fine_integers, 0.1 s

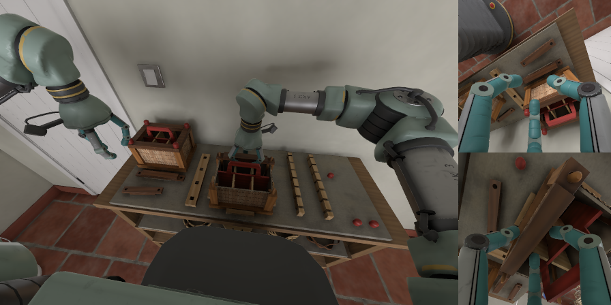R 484 3 148, 3 2 -100, -100 -2 -3, 51, tips 0 -34 147, 29 17 147, -29 17 147. L 373 383 264, 0 -1 -100, 1 100 -1, 44, tips 0 30 146, 26 -15 146, -26 -15 147. Base. Camera 106 13 568, 69 9 -72, 13 -99 0
48412,327,14839,-22123,21726,-96,5135,0,-3409,14680,2909,1703,14667,-2881,1655,14650,37334,38348,26435,-79,-31404,137,4374,0,2980,14645,2579,-1502,14632,-2602,-1487,14657,0,0,0

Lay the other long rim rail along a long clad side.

48264,-210,17163,-22119,21742,-117,5184,0,-3392,14678,2935,1704,14666,-2841,1645,14595,38207,38154,24582,-932,-31560,115,5009,0,3276,14645,2877,-1602,14632,-2898,-1685,14657,7,0,0
